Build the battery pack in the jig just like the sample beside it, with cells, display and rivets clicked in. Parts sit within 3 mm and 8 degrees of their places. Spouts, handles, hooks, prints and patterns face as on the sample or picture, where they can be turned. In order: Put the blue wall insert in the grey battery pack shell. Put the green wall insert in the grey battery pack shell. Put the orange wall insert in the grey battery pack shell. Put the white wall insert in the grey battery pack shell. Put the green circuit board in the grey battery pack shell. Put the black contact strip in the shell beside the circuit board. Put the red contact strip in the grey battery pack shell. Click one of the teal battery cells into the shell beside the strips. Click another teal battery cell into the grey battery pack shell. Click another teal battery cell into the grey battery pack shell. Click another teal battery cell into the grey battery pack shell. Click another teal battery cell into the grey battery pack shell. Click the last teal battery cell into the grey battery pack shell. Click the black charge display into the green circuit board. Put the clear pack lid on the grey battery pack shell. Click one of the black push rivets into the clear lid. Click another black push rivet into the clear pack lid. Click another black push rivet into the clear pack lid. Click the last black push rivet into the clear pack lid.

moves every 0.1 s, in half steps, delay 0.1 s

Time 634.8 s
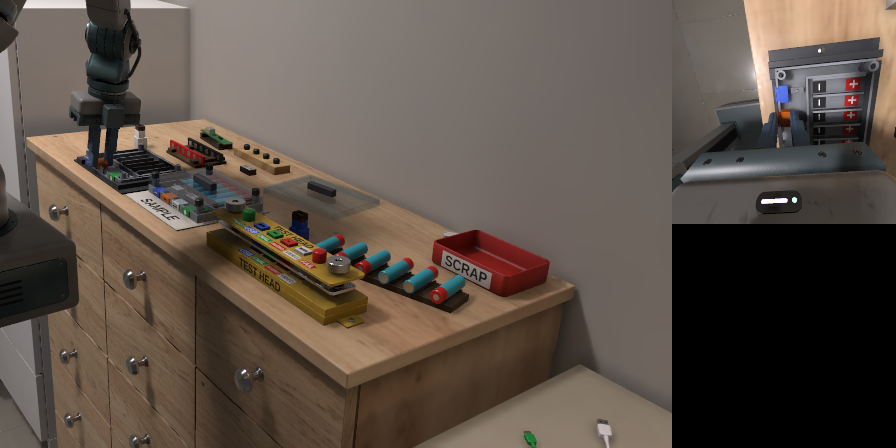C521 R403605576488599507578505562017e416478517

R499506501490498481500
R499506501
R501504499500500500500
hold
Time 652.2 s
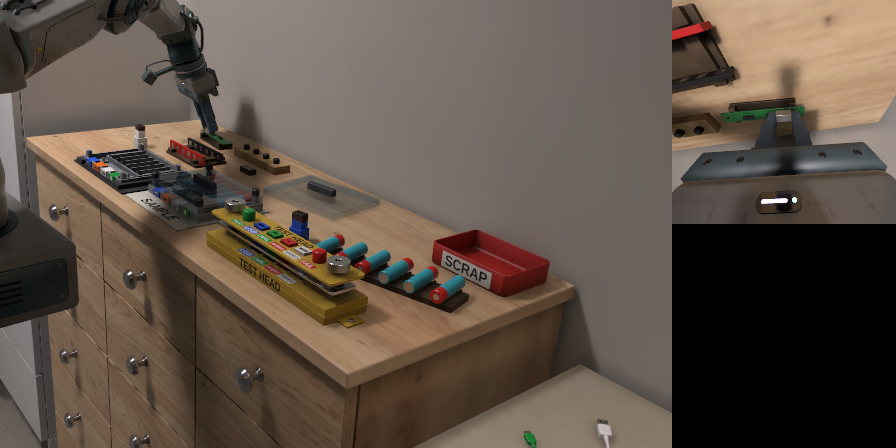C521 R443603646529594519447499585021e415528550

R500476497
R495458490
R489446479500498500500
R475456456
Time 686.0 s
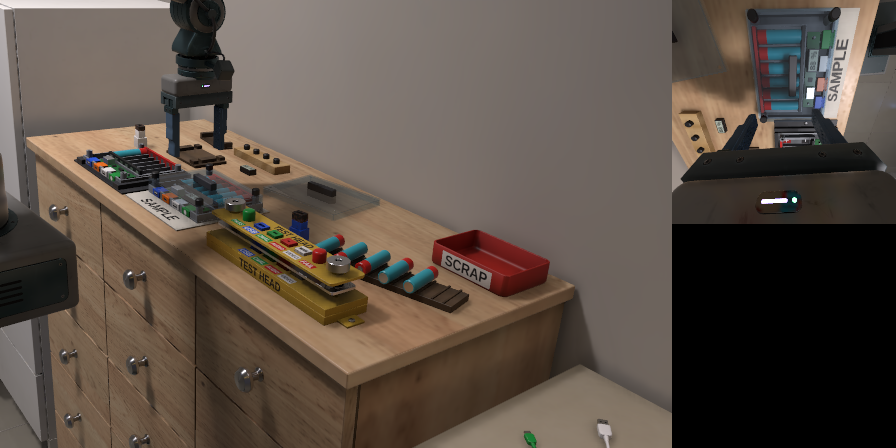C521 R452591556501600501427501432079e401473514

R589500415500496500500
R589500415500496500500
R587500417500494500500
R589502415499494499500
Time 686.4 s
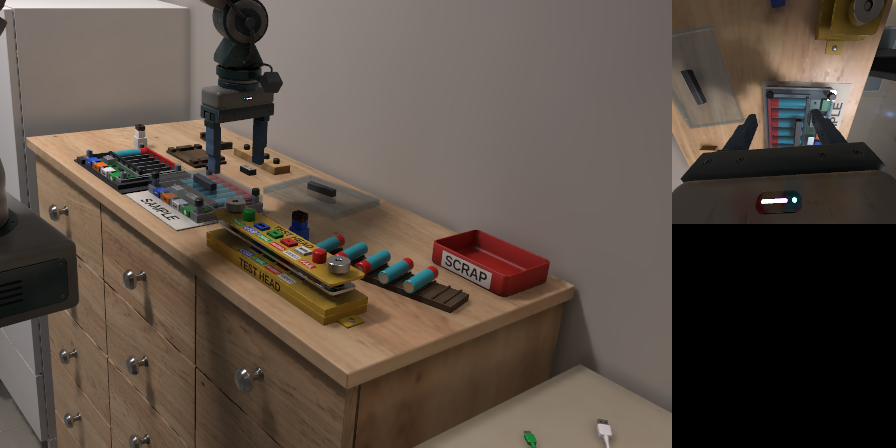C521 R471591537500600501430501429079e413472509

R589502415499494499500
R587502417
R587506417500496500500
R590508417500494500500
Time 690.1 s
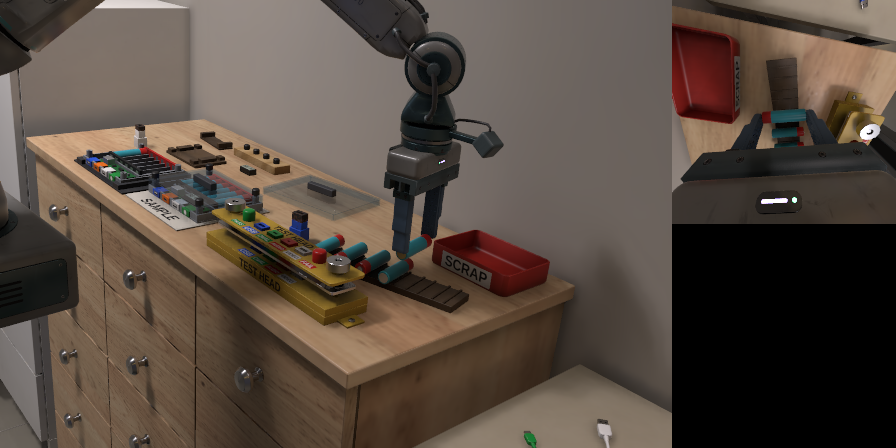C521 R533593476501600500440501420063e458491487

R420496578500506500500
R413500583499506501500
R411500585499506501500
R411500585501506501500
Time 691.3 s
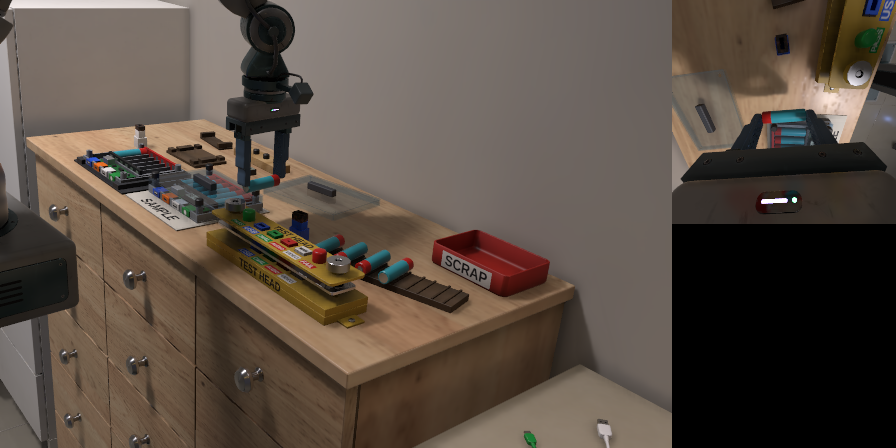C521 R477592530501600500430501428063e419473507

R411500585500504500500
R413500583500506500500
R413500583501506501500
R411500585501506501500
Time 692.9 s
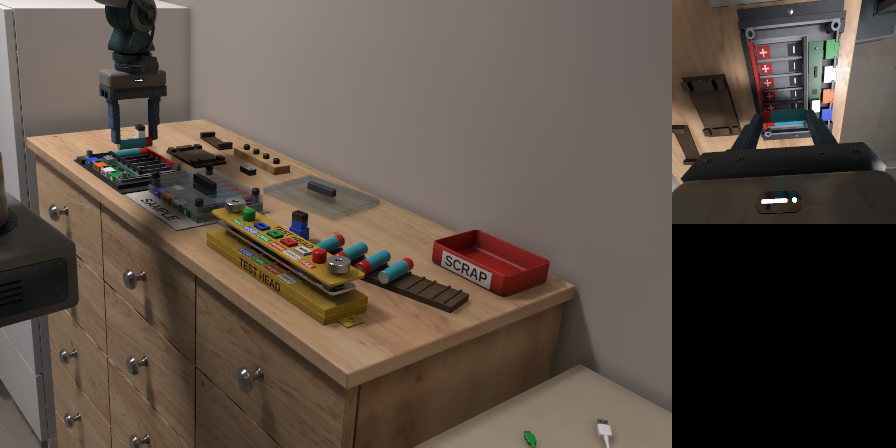C521 R415597591500600500422501438063e381484529

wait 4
R501498499
hold
hold
hold
R501504499
R501510499
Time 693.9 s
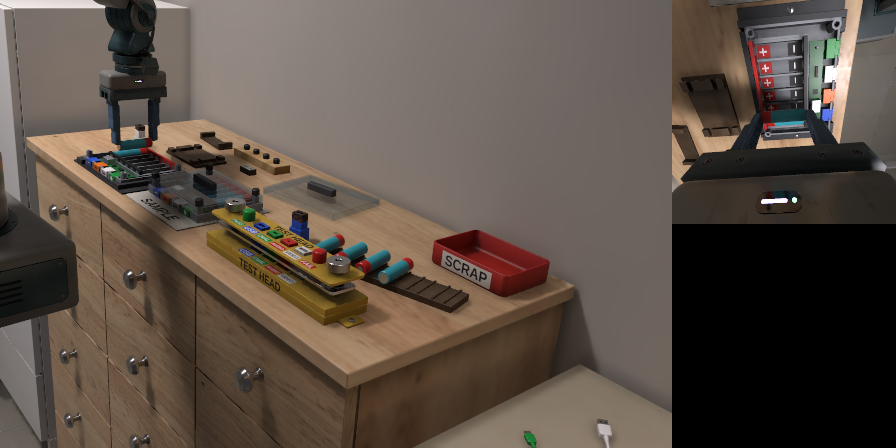C521 R415597591500600500422501438063e382484529

R500516500
R500520500
R500518500
R500512500
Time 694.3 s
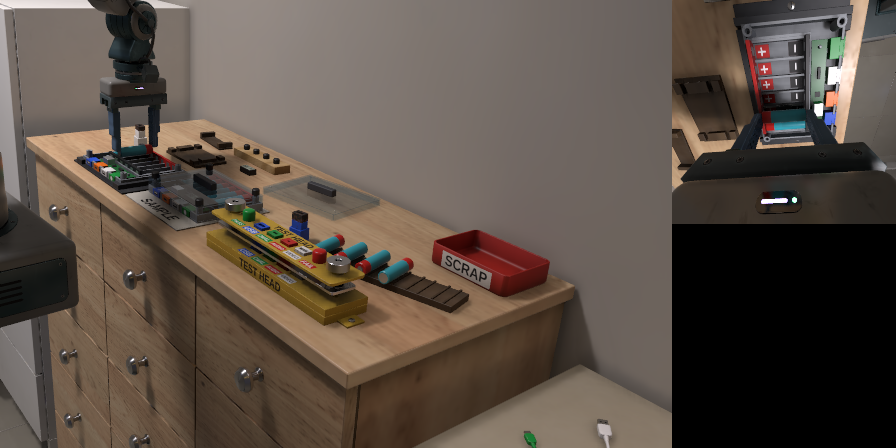C521 R416601591501600501422501438063e382486531

R499512499
hold
R500512500
R500512500497502503510
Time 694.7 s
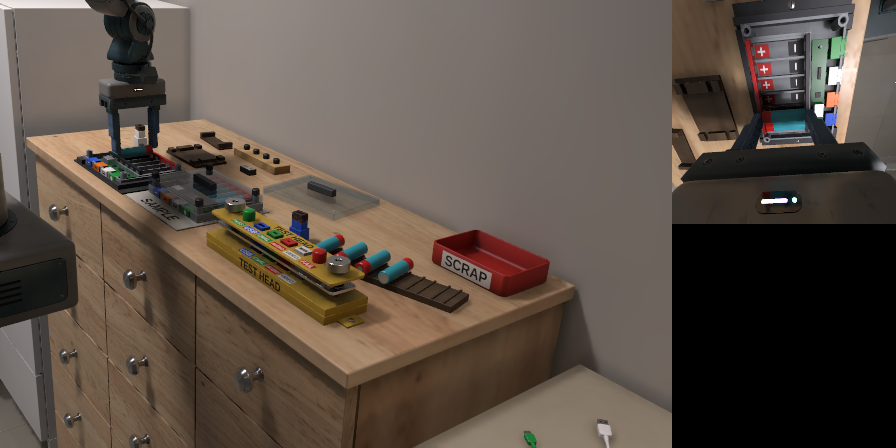C521 R415601590501600501422502438063e381486531

R500512500497502503507
R500508500
hold
R501498499500500500468
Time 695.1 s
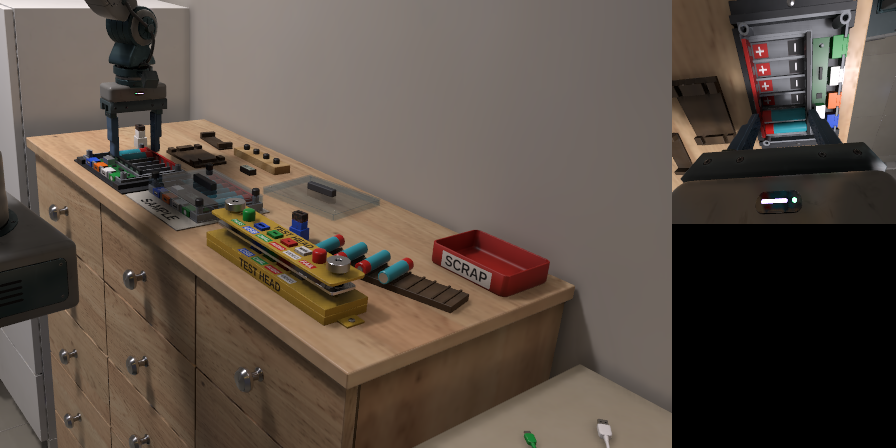C521 R415603590500600500421501438070e382487532

R500498500
R500496500
R500498500
R500504500
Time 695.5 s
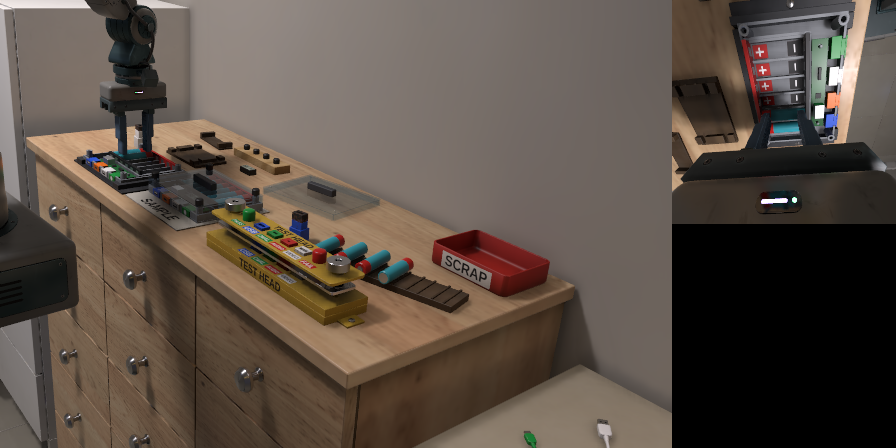C521 R416602590501600500421501438038e382487532

R500514500
R500518500
R500524500
R500528500
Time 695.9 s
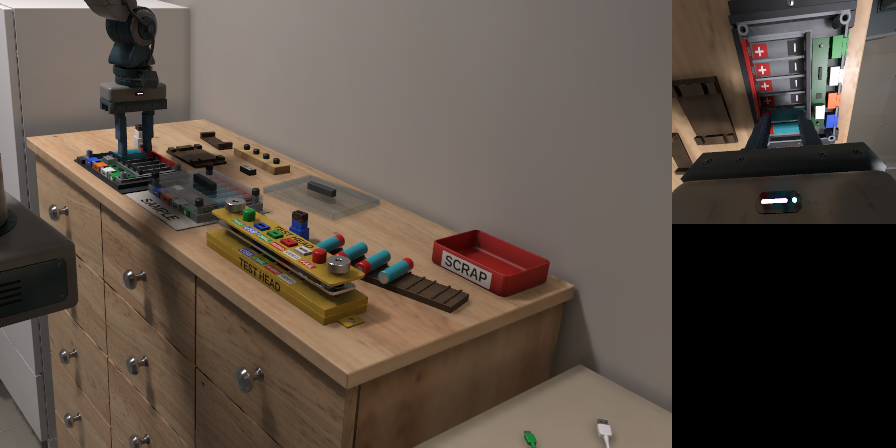C521 R415603590500600501421501438038e382487532

hold
hold
R500518500
R501504499
R501474499
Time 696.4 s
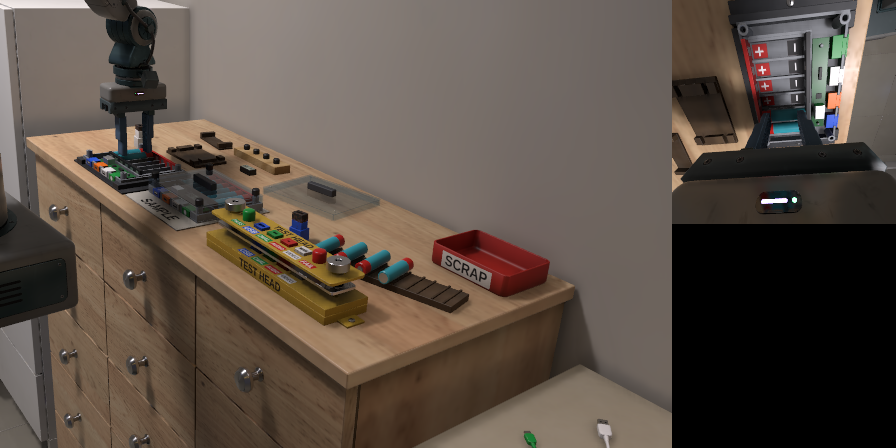C521 R415603590500600500421500438038e382487532

R504444496500498500540
R516436482501498501540
R534454468500498500526e508468470
R555476450500498500500e520474472
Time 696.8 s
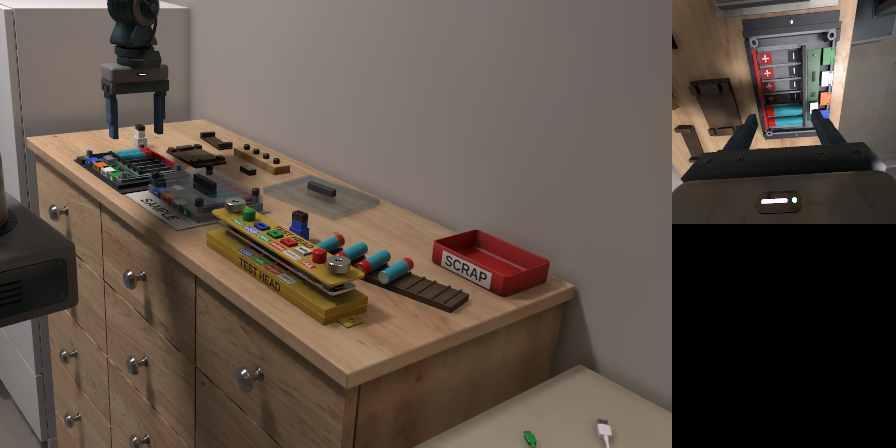C521 R418593588500600501422501437079e382482527

R571492432500496500500
R585498420500494500500
R589500415500494500500
R587502414500494500500
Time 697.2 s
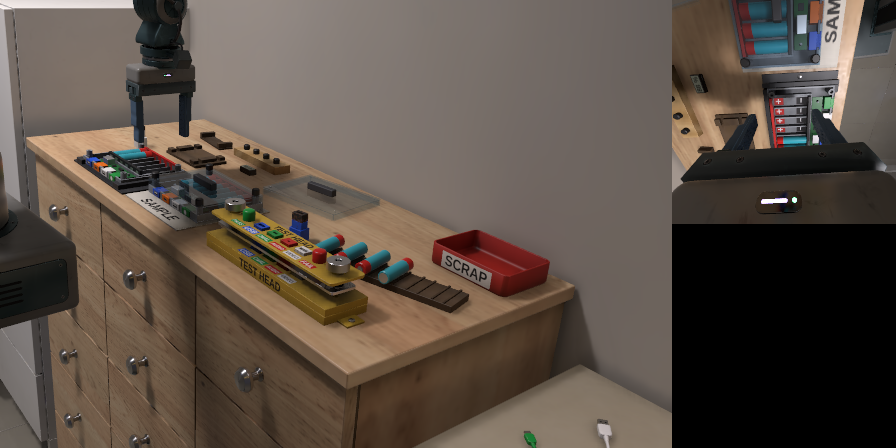C521 R434591573500600501424501435079e389476521

R587500414499494499500
R589500415499494499500
R587500417500494500500
R587500417500496500500
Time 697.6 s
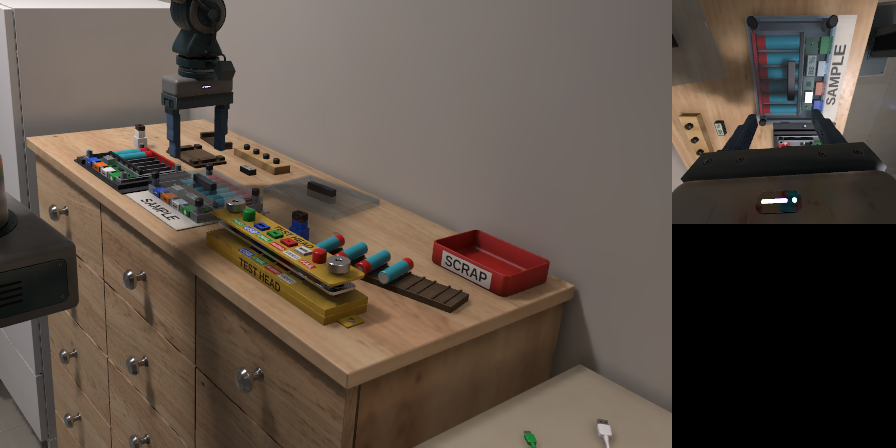C521 R453591554501600501427501431079e400473514

R589500415500496500500
R589500415499494499500
R589500415499494499500
R587500417500494500500
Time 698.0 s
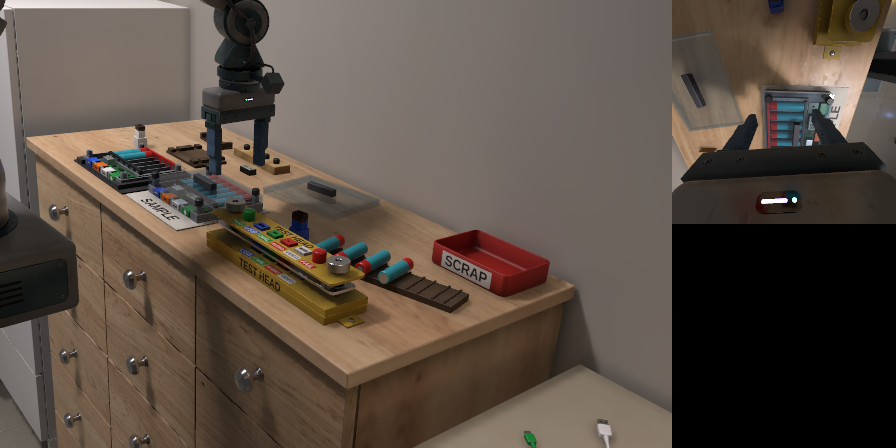C521 R472591535501600500430501429079e412472509

R587502417500494500500
R587504414
R589506415499496499500
R587508417500494500500
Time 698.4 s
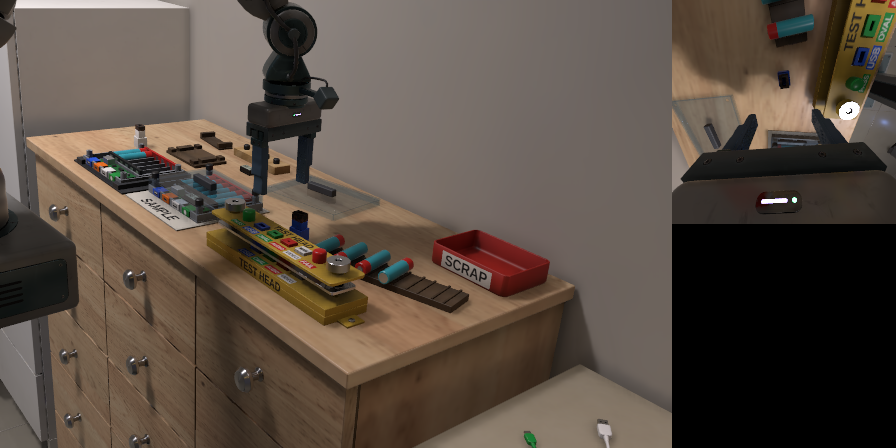C521 R490592516500600500433501426079e424473504

R587510417500494500500
R589510415500494500500
R586510416499494499500
R584510417499494499500
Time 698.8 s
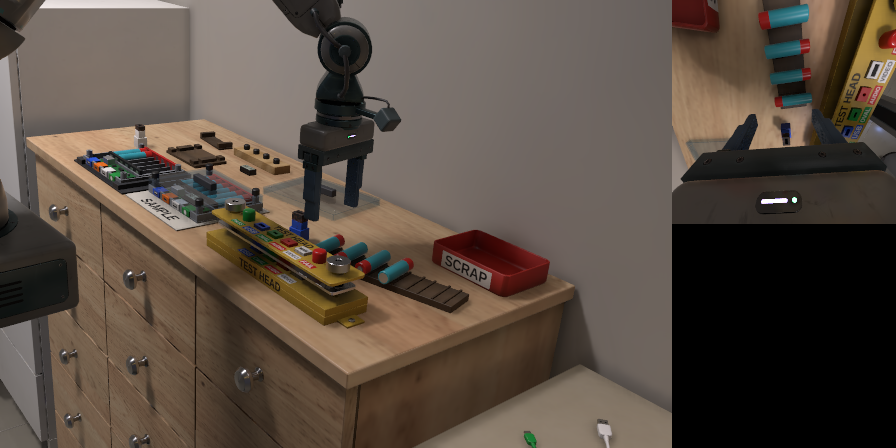C521 R509594498500600500436500423079e439479498

R582510423
R570510434500496500500
R555508447
R538504464501498499500e528520487
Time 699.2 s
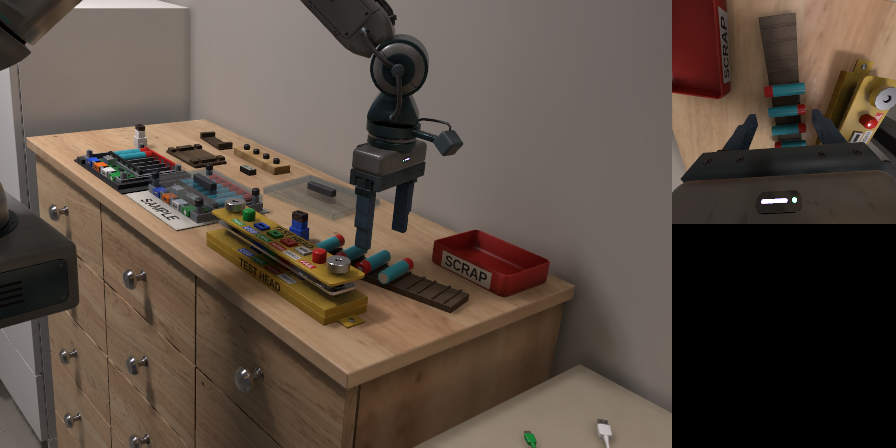C521 R526596482500600500439500421079e452486491

R521504479
R509502490
R503500497
hold
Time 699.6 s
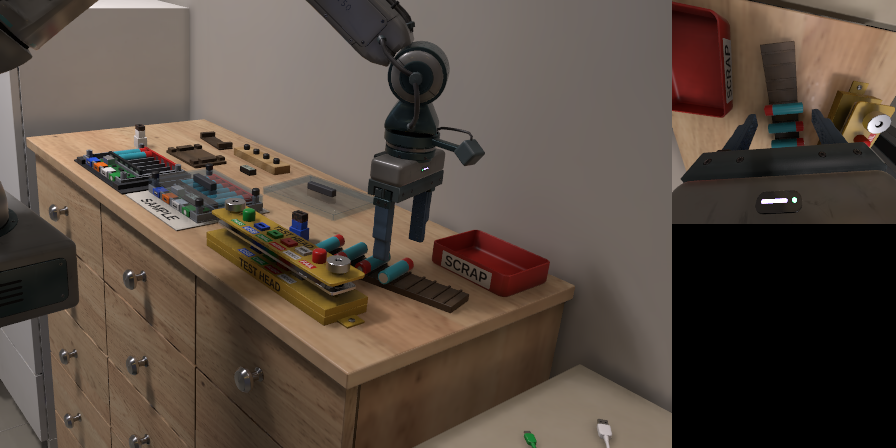C521 R530596477500600500439501420079e456490489

R501500501
hold
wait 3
R499500501
hold
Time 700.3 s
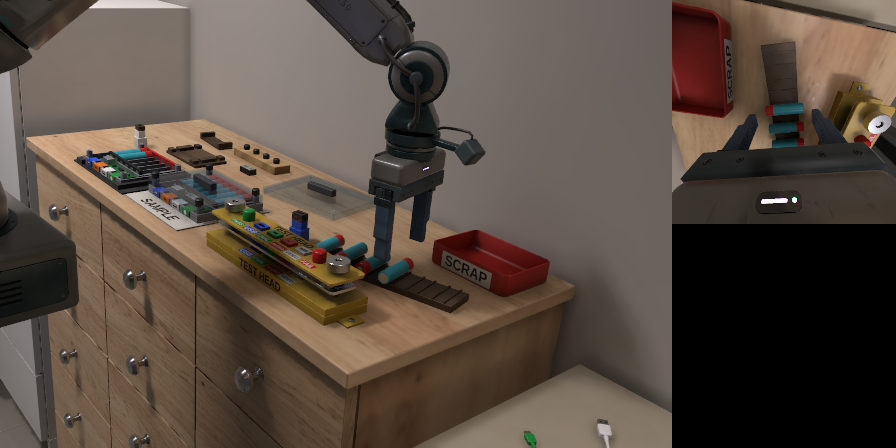C521 R530596478501600500439501420079e456490489

hold
hold
R499508499
R499516499500498500500
R500526500
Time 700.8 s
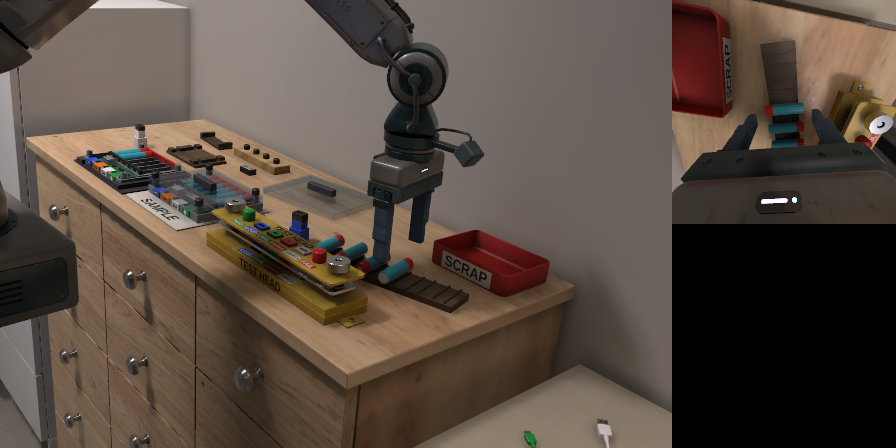C521 R530597478501600500440501420079e456490489

R499532501
R499524501
R500512500
hold
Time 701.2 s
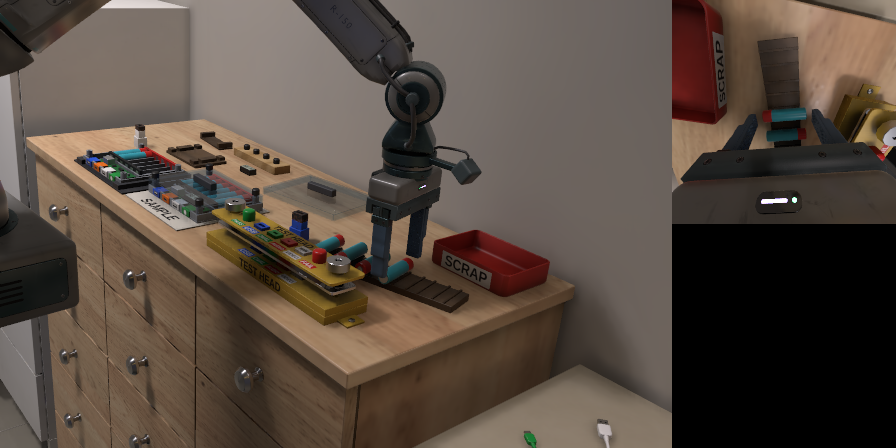C521 R530603478501600500440500420079e459492489

R500502500500500500460
R500500500500500500460
R500500500500500500460
R500500500500500500490
R500498500500500500490
R500490500500500500490
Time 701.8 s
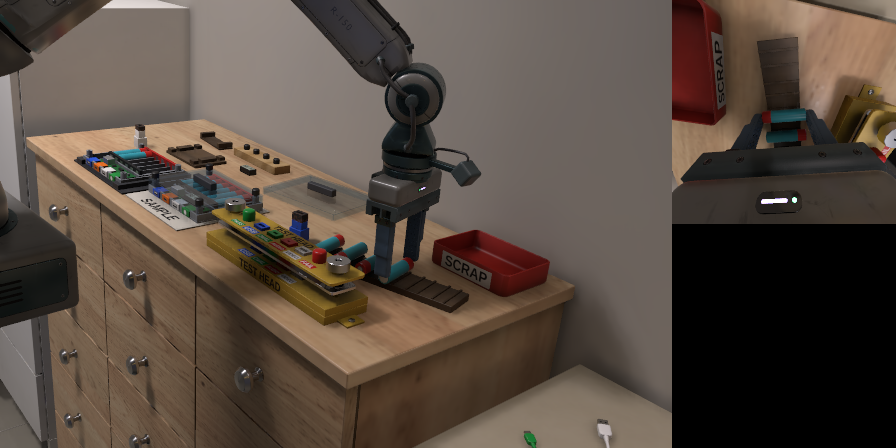C521 R530603478501600500440501420063e459493489

R497476500
R495458503
R489446509
R472456529499502501500
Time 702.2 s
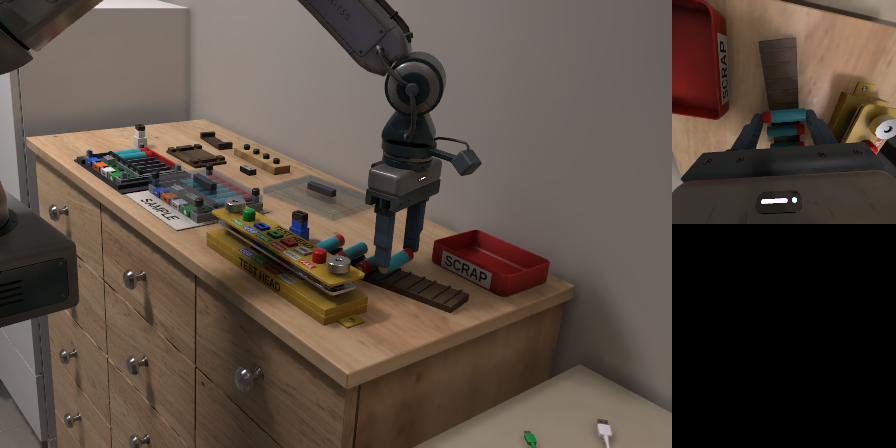C521 R529598478501600500440501420063e456490489

R452476548500504500500
R430492566500504500500
R418496577500506500500
R414498582500506500500
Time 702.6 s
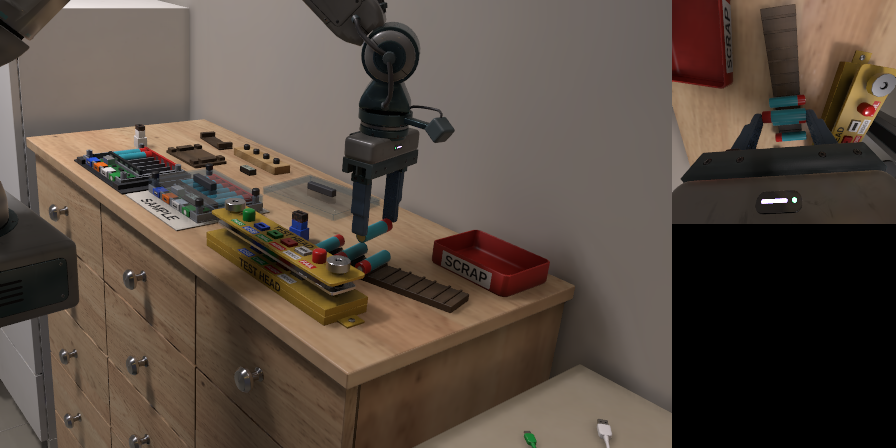C521 R519592488501600500438501421063e447482493

R413500583499506501500
R410500583499506501500
R411500585500506500500
R411500585501506501500
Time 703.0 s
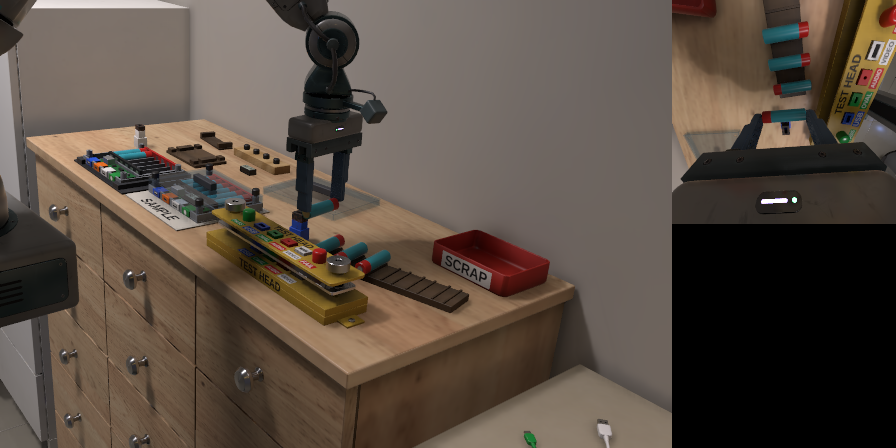C521 R501592506501600500435500424063e433476500

R413500583501506501500
R413500583500506500500
R411500585500506500500
R411498585500506500500
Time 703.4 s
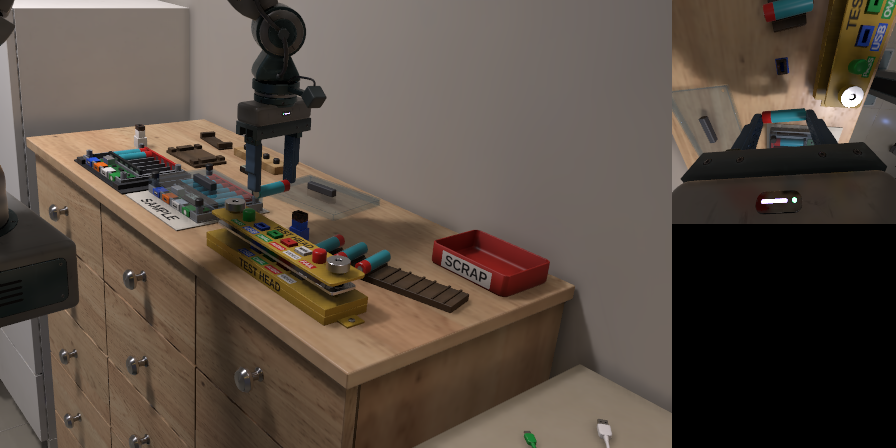C521 R482592525501600500431501427063e420473506

R413500583501506501500
R413500583501506501500
R413500583
R411500585500504500500e442508529
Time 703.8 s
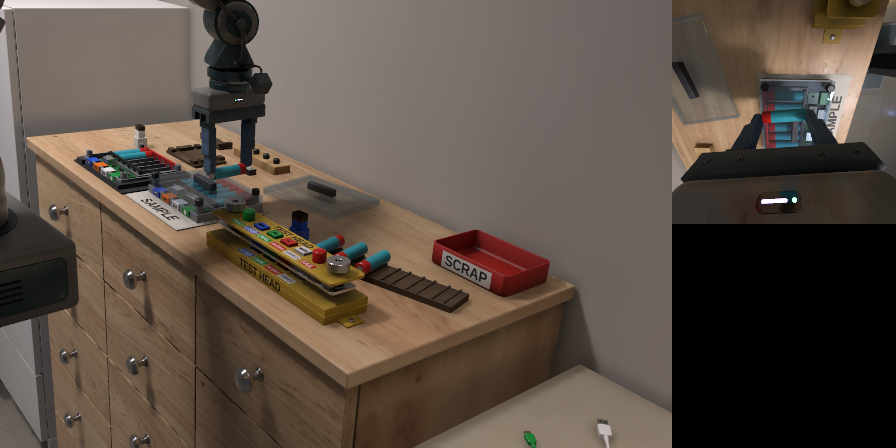C521 R463592543501600501428501431063e408472511

R411500585500506500500
R413500583500506500500
R413498583501506501500
R414500582501506501500
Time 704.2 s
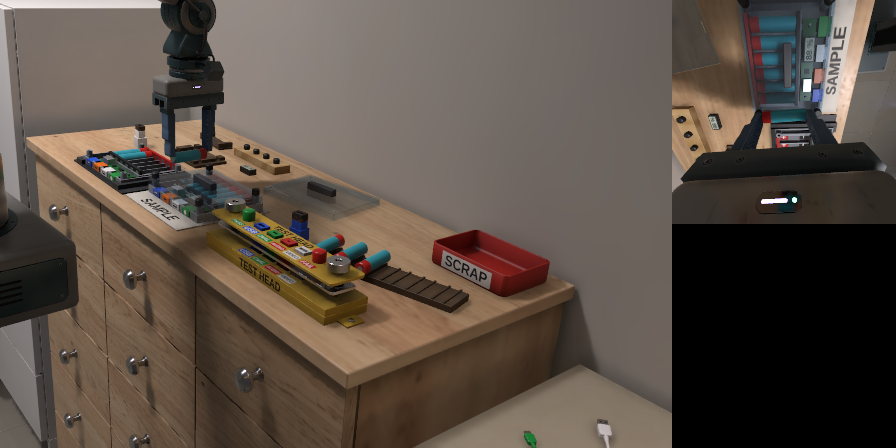C521 R444592562501600500425501433063e396474517

R415502580500506500500
R426510571500504500500
R438518560500504500500
R456522541
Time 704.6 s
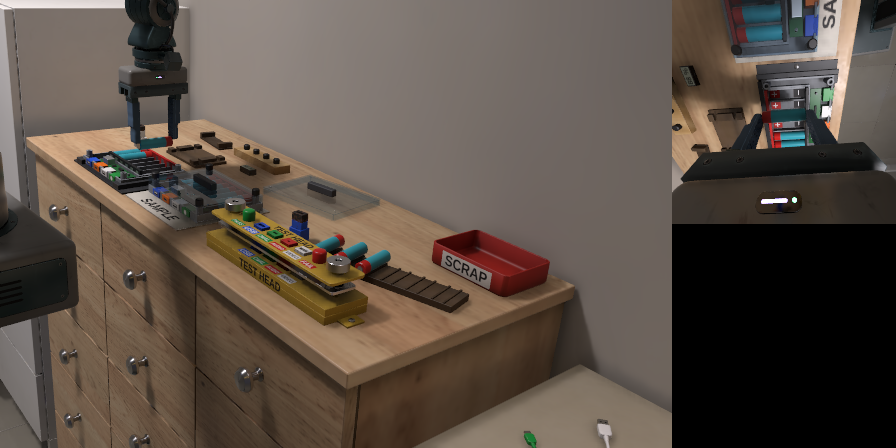C521 R426593579501600500423501437063e386478523

R472520526501502501500
R485514514
R496508504
hold
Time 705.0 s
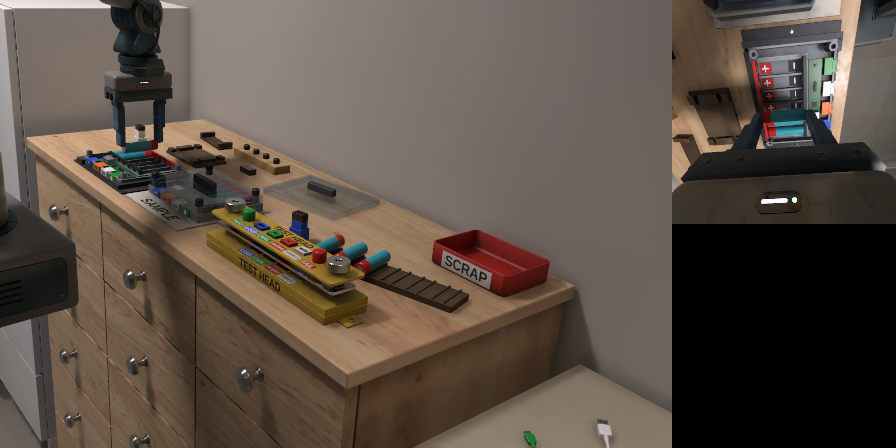C521 R419597586500600501422500438063e383483528

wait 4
R501498499
hold
hold
hold
R500504500
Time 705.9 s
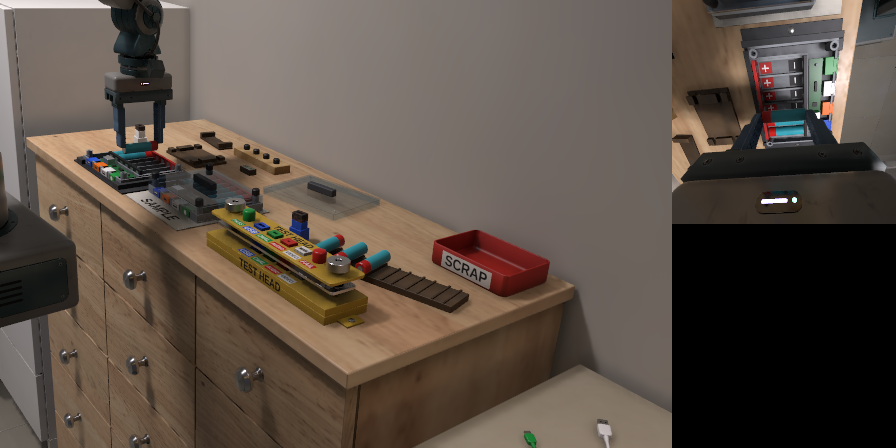C521 R419597586500600501422500438063e383483528

R500510500
R501516499
R501520499
R500518500
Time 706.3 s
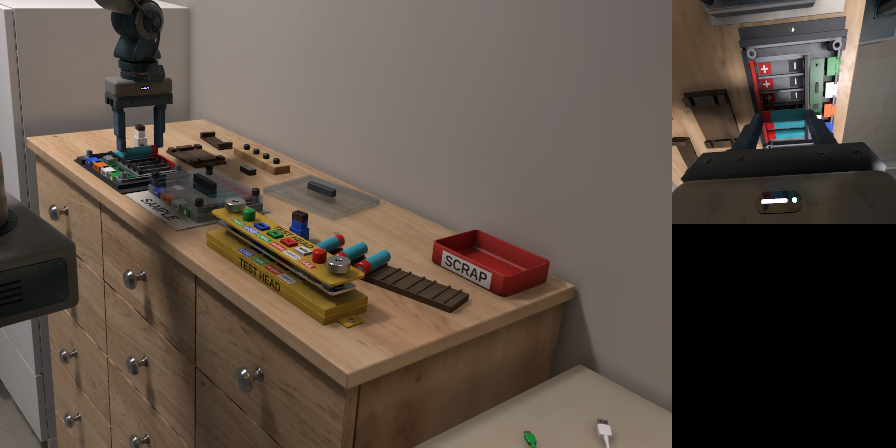C521 R419600586500600501421500438063e383484529

R500514500
R499508499
hold
R500500500
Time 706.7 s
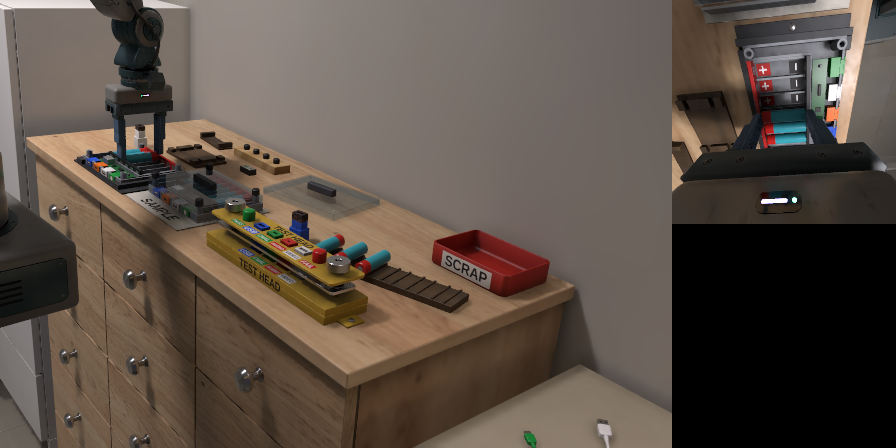C521 R419603586500600501422500438063e384485530

R500500500500500500510
R500500500500500500507
hold
hold
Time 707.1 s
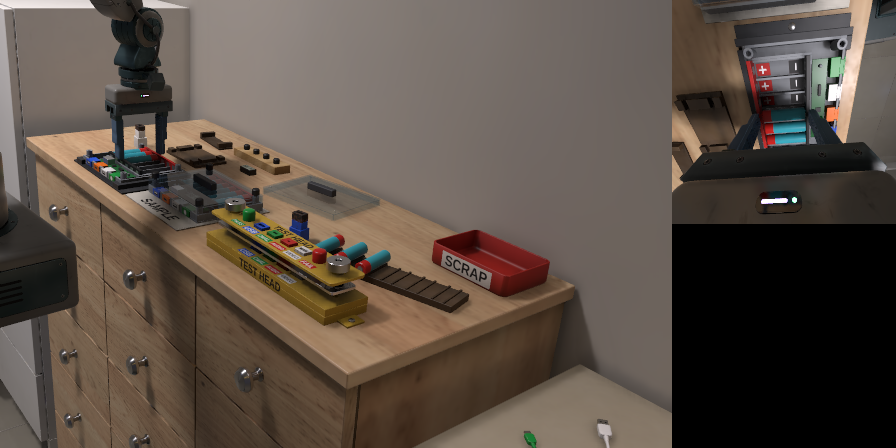C521 R419603586500600501422500438070e384485530

R500500500500500500468
R500498500
hold
hold
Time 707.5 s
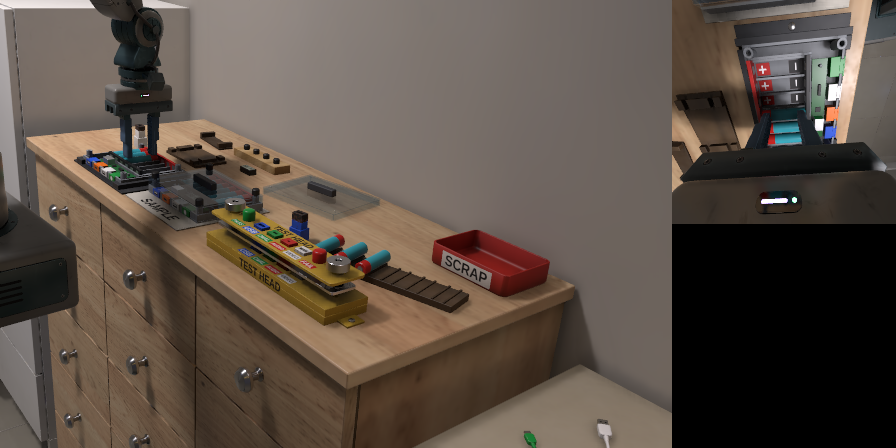C521 R419603586500600501422500438038e384485530

R500504500
R500512500
R501518499
R501522499
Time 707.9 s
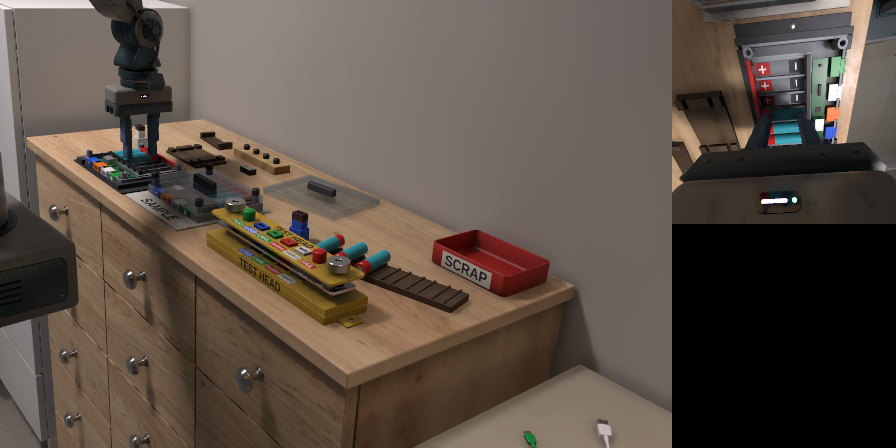C521 R419603586500600501422501438038e384485530

R501528499
hold
hold
R500518500
R501504499
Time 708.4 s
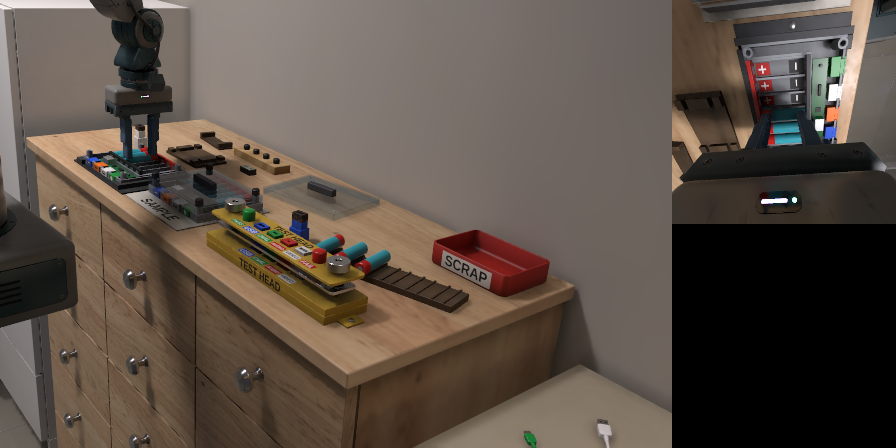C521 R419603586500600501422501438038e384485531

R501474499
R505444494500500500540
R516436482500498500540
R534454468500498500536
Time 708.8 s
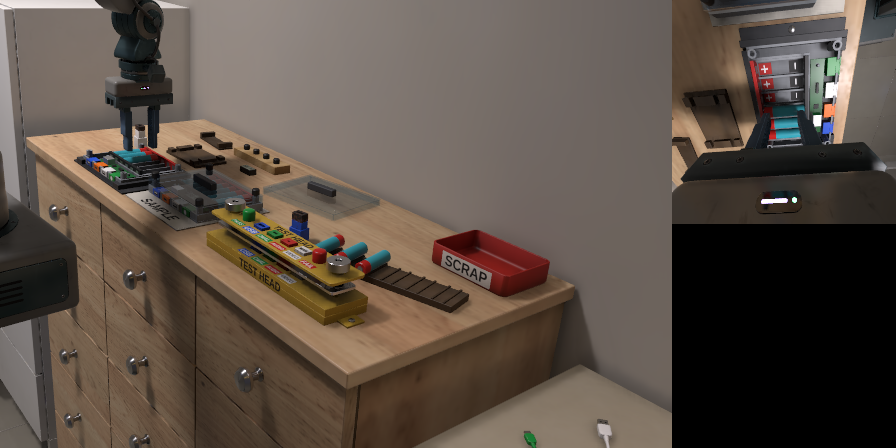C521 R419597586500600501422500438043e383482527

R555478450500496500500
R572492431500496500500
R583498419500494500500
R589500415500494500500
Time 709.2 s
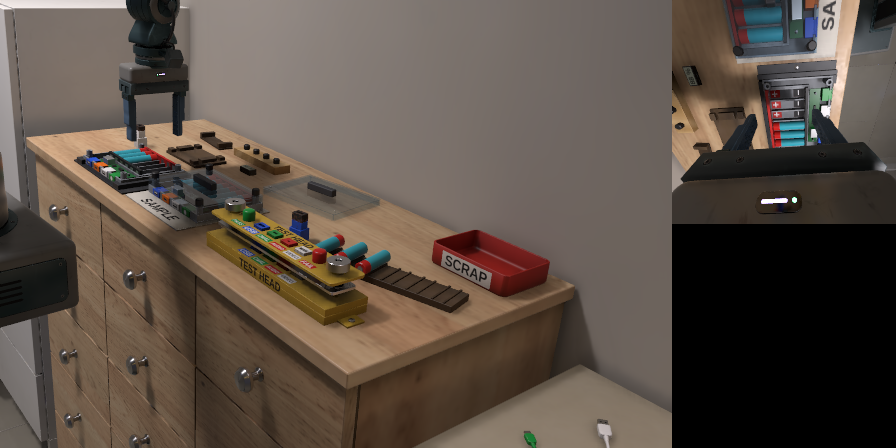C521 R430591575500600501423501436079e389476520

R589500415499494499500
R587500414499494499500
R586500416500494500500
R589500415500494500500
